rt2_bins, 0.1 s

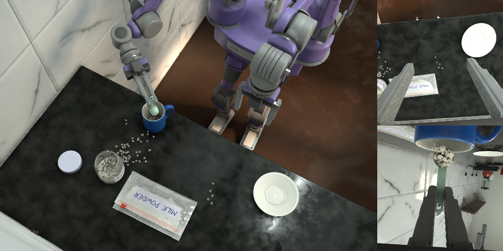R 528 -179 162, 54 80 -26, -83 56 0, 11. L 511 142 356, 0 0 -100, 0 100 0, 80. Camera 1043 224 1346, -38 -20 -90, -49 87 1

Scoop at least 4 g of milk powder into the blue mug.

0 126 124 129 145 115 128 255 128 128 128 128 128 128 0
